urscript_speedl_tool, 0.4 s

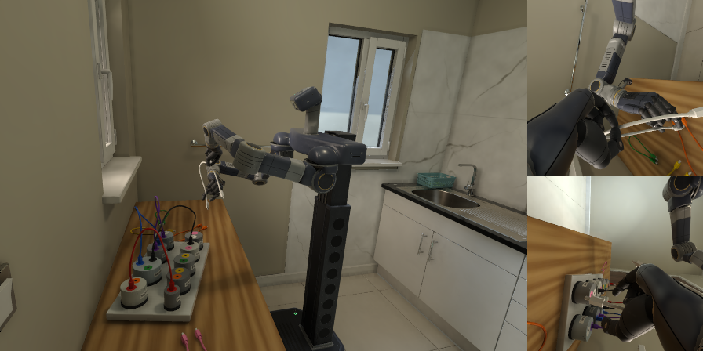R -244 497 1361, -43 60 -68, 76 -16 -62, 24, tips 15 20 124, 15 74 126, 7 44 74, -10 40 66, -21 39 60. L -236 330 1349, -43 89 15, -33 0 -94, 0, tips 17 -39 108, 19 -54 109, 7 -45 62, -10 -43 56, -22 -42 51. Base. Camera 1504, 2 26 97, 100 -6 0

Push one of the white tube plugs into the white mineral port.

speedl(in_tool([-0.002, 0.001, 0.005, 0.00, 0.00, 0.00]), a=5) # right
rq_move(191) # right
set_thumb([0.000, 0.000, 0.000]) # right
set_index([0.000, 0.000, 0.000]) # right
set_middle([0.000, 0.000, 0.000]) # right
set_ring([0.000, 0.000, 0.000]) # right
set_little([0.000, 0.000, 0.000]) # right
speedl(in_tool([0.000, 0.000, 0.000, 0.00, 0.00, 0.00]), a=5) # left
rq_move(255) # left
set_thumb([0.000, 0.000, 0.000]) # left
set_index([0.000, 0.000, 0.000]) # left
set_middle([0.000, 0.000, 0.000]) # left
set_ring([0.000, 0.000, 0.000]) # left
set_little([0.000, 0.000, 0.000]) # left
set_base([0.000, 0.000, 0.000])
